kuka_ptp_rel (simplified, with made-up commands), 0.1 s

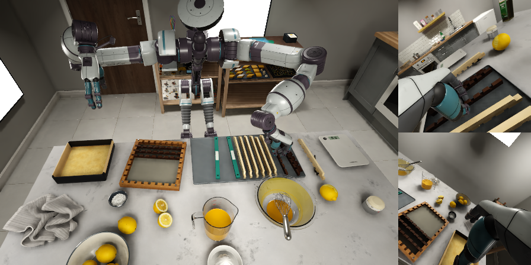R joints 98 84 -32 117 -94 93 -150, 573 -475 363, 0 -1 -100, 100 0 0, 119, tips 21 -14 152, 30 130 154, 6 130 155. L joints 132 50 -117 107 71 -103 144, 701 353 26, 0 2 -100, -4 -100 -2, 6, tips 22 -46 153, 30 -72 154, 6 -72 154. Torso joints 422. Base. Camera 1414 -140 913, -71 8 -70, 10 99 0

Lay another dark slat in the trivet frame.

R: PTP_REL {A1 -0.30, A2 0.21, A3 -0.16, A4 0.11, A5 0.00, A6 -0.37, A7 0.01}
L: PTP_REL {A1 0.48, A2 -0.14, A3 -0.56, A4 0.00, A5 0.38, A6 0.21, A7 0.02}
L: GRIP(0.0)
SET_torso({t1 1.8})
